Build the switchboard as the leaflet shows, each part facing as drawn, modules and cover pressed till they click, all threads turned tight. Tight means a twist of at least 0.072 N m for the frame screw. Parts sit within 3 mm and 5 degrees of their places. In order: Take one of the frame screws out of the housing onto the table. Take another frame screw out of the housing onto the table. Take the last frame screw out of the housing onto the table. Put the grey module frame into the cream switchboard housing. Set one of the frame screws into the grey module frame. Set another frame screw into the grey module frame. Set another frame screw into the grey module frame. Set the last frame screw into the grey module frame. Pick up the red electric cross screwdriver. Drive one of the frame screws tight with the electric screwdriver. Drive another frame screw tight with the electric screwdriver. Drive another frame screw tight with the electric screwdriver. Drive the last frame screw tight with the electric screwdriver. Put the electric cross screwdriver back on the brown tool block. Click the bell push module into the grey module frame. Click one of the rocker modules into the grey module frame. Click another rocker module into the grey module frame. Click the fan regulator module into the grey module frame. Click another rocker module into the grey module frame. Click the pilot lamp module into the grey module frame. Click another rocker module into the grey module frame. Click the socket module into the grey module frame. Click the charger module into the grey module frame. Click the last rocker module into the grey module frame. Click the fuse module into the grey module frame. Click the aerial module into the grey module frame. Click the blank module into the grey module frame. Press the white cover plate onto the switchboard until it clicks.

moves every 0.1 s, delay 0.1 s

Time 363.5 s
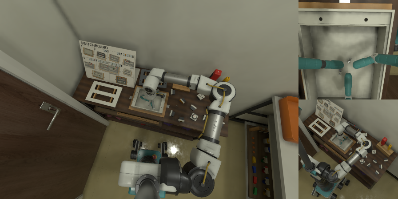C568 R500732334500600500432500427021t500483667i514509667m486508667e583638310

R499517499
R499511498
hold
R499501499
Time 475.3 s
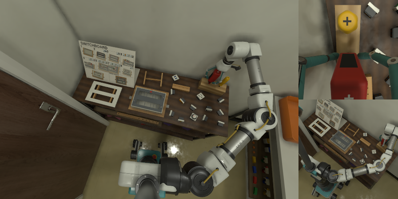C568 R611704370501600500423500436046t500470700i525515700m476514699e621643282

Rt500534488i459475481m539478482
Ri460473481
Rm536479483
hold
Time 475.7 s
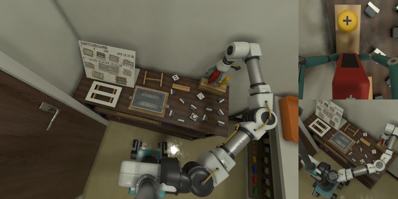C568 R611704370500600500423500436039t500473698i523516698m480512698e621643282

Ri462472481
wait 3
Ri462471481m536480483
R498496498
hold
hold
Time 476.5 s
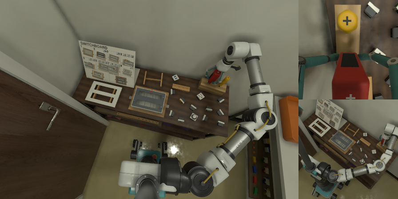C568 R611704370500600500423500436039t500473698i523515698m480512698e621643282

R498491498
R498485498i462470481
R498473498
R499464499
R499458499
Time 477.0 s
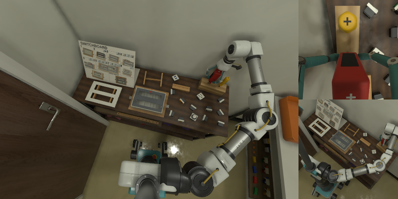C568 R611702370500600500423500436039t500473698i524515698m481512697e621642281

R497456499500498500500
R493463497500491500500
R487473495500482500500
R478485491500467500500e500494498
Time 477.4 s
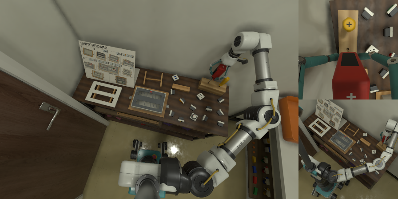C568 R611687370500600500425500434039t500473698i524514699m481512697e619636283

R470491489500453500500
R461495486500443500500i461470480m534480484
R456495485500439500500
R452496483500437500500
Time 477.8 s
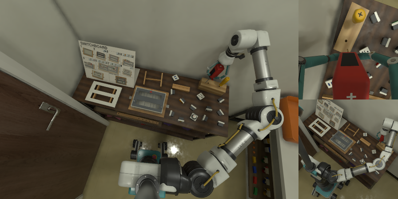C568 R602684367500600500464500407039t500473698i524514699m481512697e619634282

R450497482500437500500
R448498481500437500500
R447499481500437500500
R445499481500437500500e496502505
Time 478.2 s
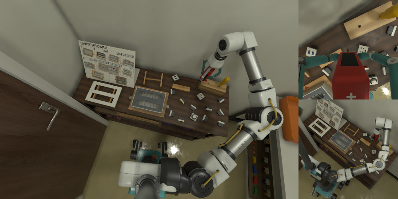C568 R586683361501600501536501407039t500473698i525514699m482512697e620635282

R445499480500437500500m533479484e494500507
R445499480500437500500e493500508
R444499480500437500500
R445500481500437500500
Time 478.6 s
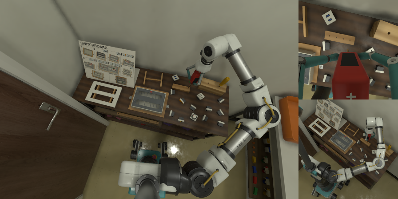C568 R568684355500600501590500456039t500473698i524514699m481512697e618635284

R446500481500437500500
R447499481500437500500
R448500481500437500500i461470479m532479484
R449501482500437500500e483501516
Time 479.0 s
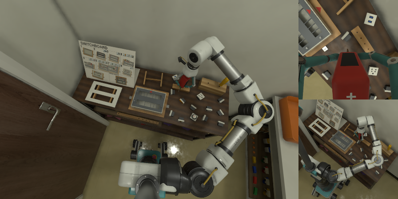C568 R550685349500600502596500528039t500473698i524514699m481512697e613636290

R451501483501437500500
R455502484501437499500
R460503485501438499500
R467505488500445499500t501532489i460470479m531480485
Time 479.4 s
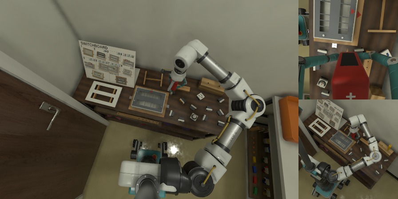C568 R534686343499600502552499585039t500473698i524514698m481512697e607636296

R475505491500455500500
R485503494500472500500
hold
R497499498
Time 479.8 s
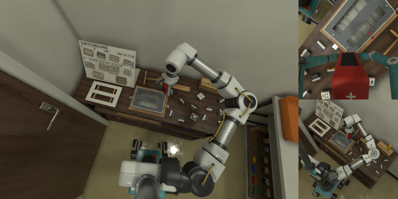C568 R525688340499600502499498600039t500473698i524514698m481512697e602638300

R499498499500499501500
R499498499
R499498499500500500500
hold
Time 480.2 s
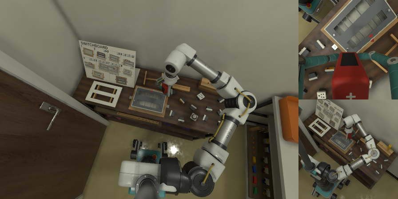C568 R525688340498600502495498600039t500473698i524514698m481512697e602638300

R499500500500500500500t501533489i460469478m530480486
R500500500500500501500
hold
R500499499t501532489
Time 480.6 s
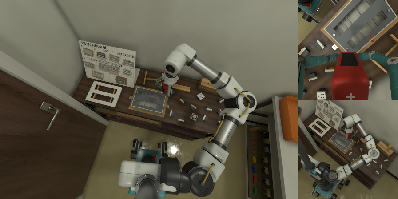C568 R525689340498600502495498600039t500473698i524514698m481512697e602639300

R499499499
R498500499
R499501499
R499501499
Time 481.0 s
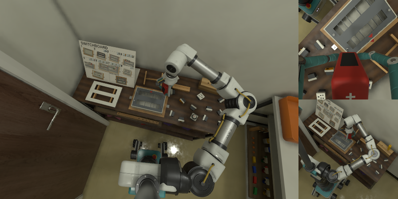C568 R525689340498600502495498600039t500472698i524514698m481511697e603639300

R499501499
hold
Rm529480487
hold
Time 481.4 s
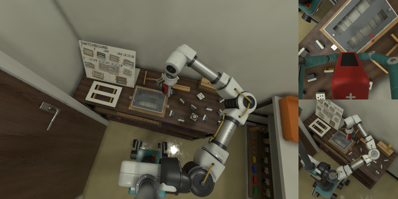C568 R525690340498600502495498600039t500472698i524514698m481511697e603640300

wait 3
R499500499
Rt501532490i460468478m528481487
hold
hold
R499502499
R499505499
hold
Rt501531490m528482488
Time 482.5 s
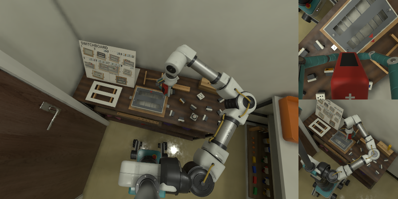C568 R525691340497600502495498600039t500472698i524514698m481511697e603640300

hold
hold
hold
hold
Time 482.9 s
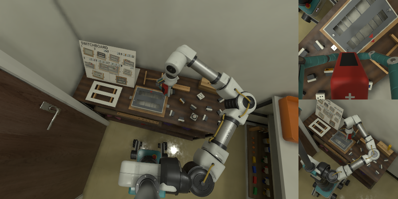C568 R525691341497600502495498600039t500472698i524513698m481511697e603640300

hold
hold
R499504499t501532490i460468478m526482489
hold
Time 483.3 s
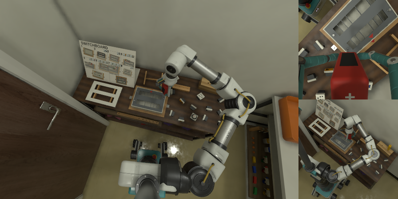C568 R525691341497600502495498600039t500472698i524513698m481511697e603640300

hold
hold
hold
hold
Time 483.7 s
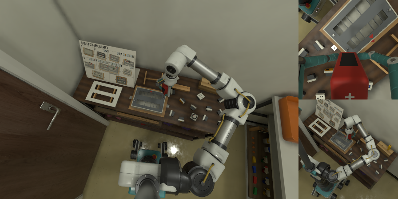C568 R525691341497600502495498600039t500472698i524513698m481511697e603640300

hold
hold
hold
hold
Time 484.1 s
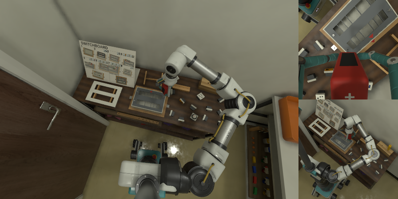C568 R525691341497600502495498600039t500472698i524513698m481511697e603640300

R499504499
Rt501532490m525483489
Rt501532490
Rt501532490
